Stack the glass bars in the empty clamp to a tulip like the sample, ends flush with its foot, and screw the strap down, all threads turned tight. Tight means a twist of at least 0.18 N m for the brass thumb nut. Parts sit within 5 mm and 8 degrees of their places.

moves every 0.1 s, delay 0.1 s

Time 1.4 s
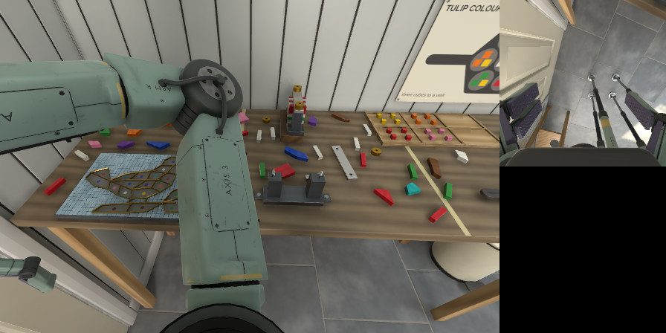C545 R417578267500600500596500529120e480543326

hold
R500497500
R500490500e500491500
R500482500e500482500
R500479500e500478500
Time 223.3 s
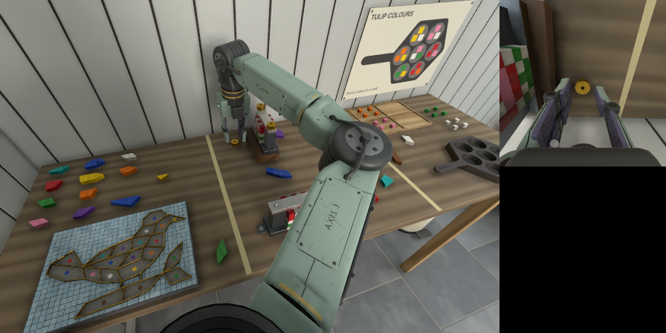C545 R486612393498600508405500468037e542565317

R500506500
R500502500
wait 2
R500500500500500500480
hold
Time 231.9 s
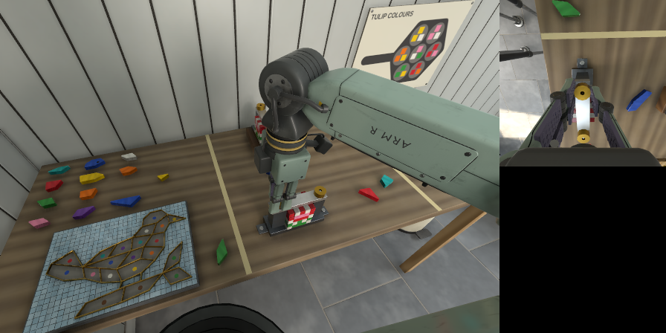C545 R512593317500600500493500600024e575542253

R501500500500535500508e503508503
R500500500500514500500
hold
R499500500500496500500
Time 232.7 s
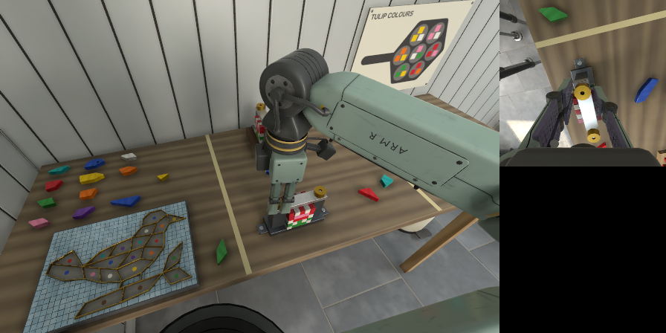C545 R512593317500600500471500596032e577550257

R500500500501443499500e501504502
R500500501501442500500e499498499
R500500500500443500500e500500500
R500500499500444500500e500503502
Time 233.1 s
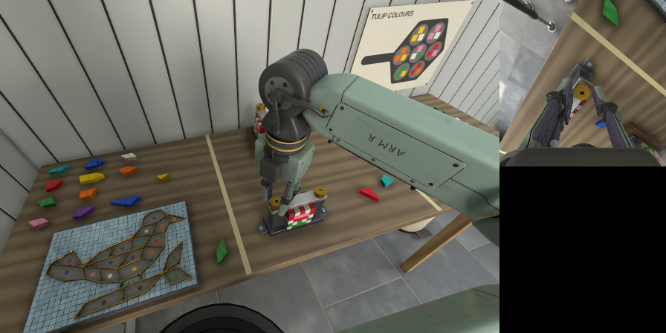C545 R512593317500600500410500544032e577551257

R499500500500443500500e500499500
R500500500500443500500e499495497
R500500500500443500500e500501501
R500500500500443500500e501503501
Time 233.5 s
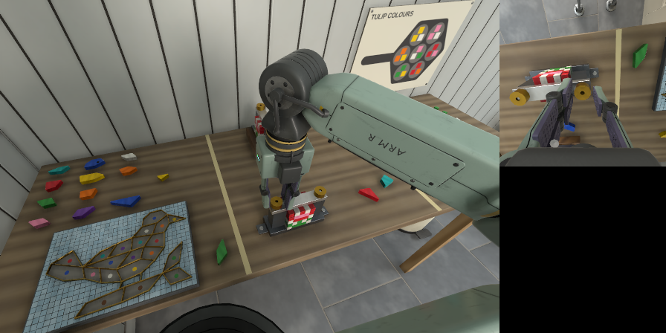C545 R512593317500600500404500473032e577550257

R500500500500443500500e500499499
R500500500500442500500e499497499
R500500500500442500500e500499499
R500500500501443500500e500501500
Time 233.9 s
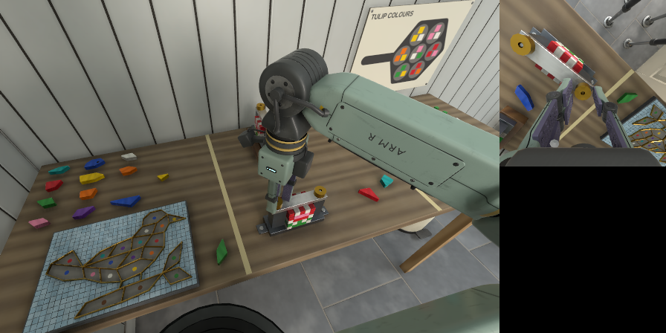C545 R512593317500600500456500410032e577551258

R501500500501443500500e500502500
R501500500500443499500e500500501
R500500500500443499500e500500501
R499500500500443500500e500501501
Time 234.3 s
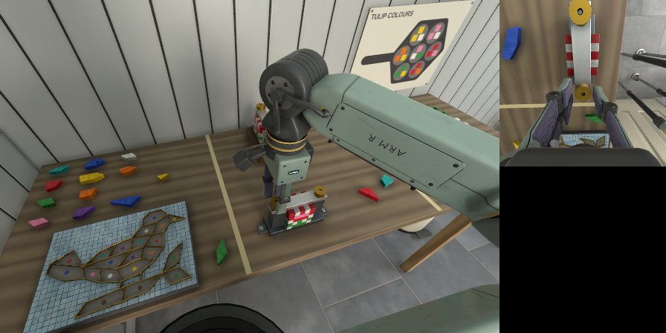C545 R512593317500600500545500411032e577551258

R500500500500442500500e500501500
R500500500500442500500e499496498
R500500500500443500500e500501501
R500500500500442500500e501504502
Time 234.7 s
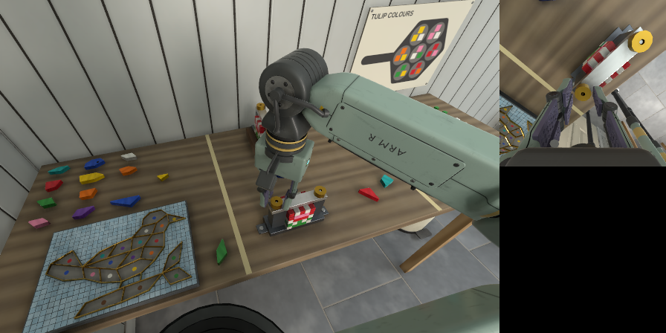C545 R512593317500600500596500473032e577551258

R500500500500442500500e501503501
R500500500500447499500e500502503
R500500500500466499500
R500500500500486500500
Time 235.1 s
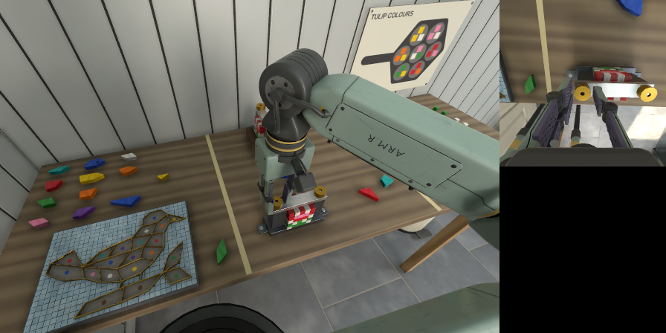C545 R512593317500600500592500540032e578552258

hold
hold
R500500500500500500484
hold
hold
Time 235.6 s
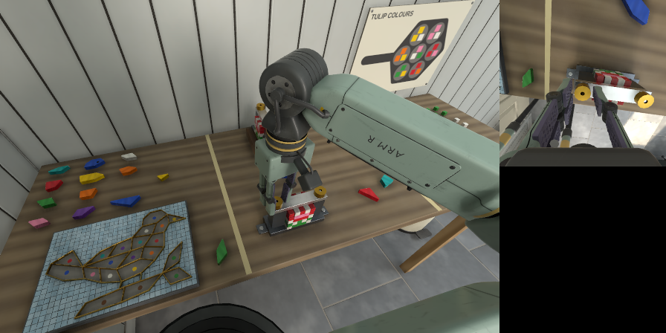C545 R512593317500600500590500544031e578553259

hold
hold
hold
hold
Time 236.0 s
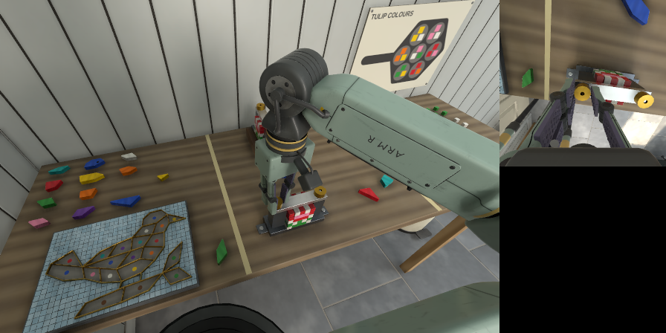C545 R512593317500600500590500544024e578553259

hold
R500500500500512500500
R500500500500534500500e496479488
R500500500500551500500
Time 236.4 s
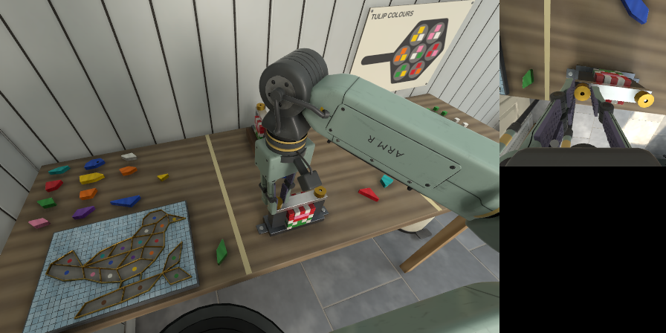C545 R512593317500600500595500532024e577550257

R500500500500557500500
R500500500500557500500e494482490
R500501500500558500500e498495497
R500501500500557500500e501501500
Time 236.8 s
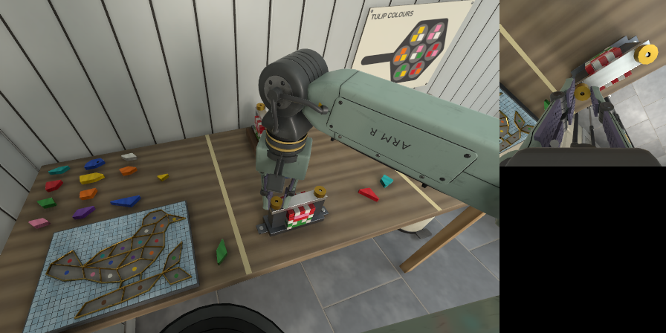C545 R512593317500600500589500454024e575542253

R500501500500558500500e501500500
R500501500500557500500e501501500
R500501500500557501500e502506501
R500501501500558500500e500499499
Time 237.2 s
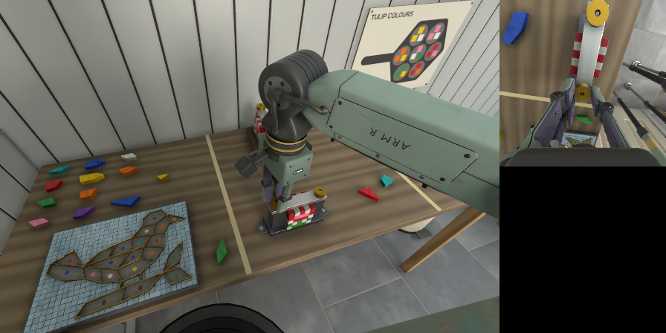C545 R512593317500600500526500403024e575542253

R499501501500559500500e499497499
R500501501500557500500e500500500
R500501501500557500500e501502501
R500501501501557500500e500500500
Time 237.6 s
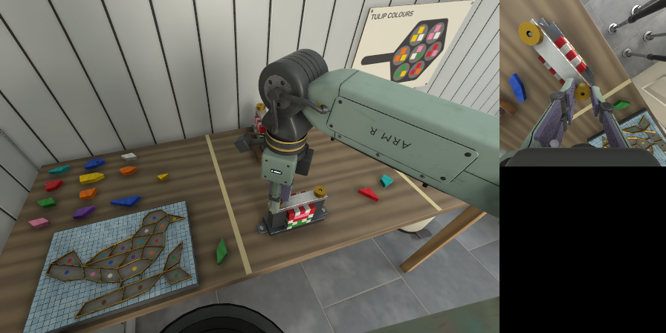C545 R512593317500600500445500416024e575542253

R500501501500558500500e501501500
R500501501500558500500e501504502
R500501501500558500500e501504502
R500501501500558500500e500499499
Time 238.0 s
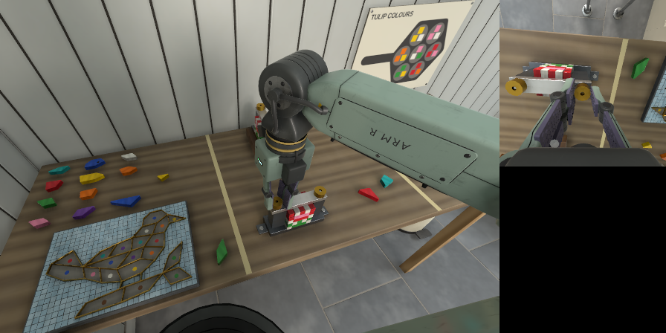C545 R512593317500600500401500484024e575542253

R500501501500557500500e500498499
R500501501500557500500e500499499
R501501501500558500500e500499499
R501501501500559500500e500501500
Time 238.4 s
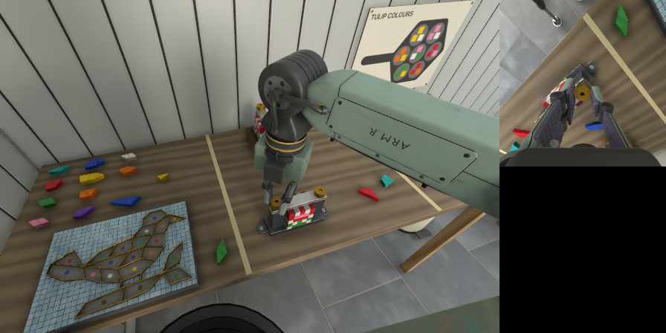C545 R512593317500600500421500561024e574541253

R501501501500559500500e502504501
R501501501500558500500e502504501
R501501500500557500500e500500500
R501501500500545500510e500501500
